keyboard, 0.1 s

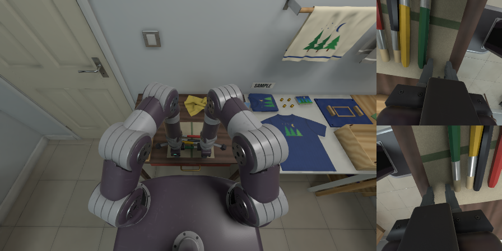R 93 823 330, 0 100 0, 2 0 100, 29. L -65 822 333, 0 100 1, -1 1 -100, 30. Base. Head 0 57. Camera 1618, 0 84 54, 100 0 0

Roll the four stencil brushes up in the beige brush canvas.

R> f2 L> f1 s1
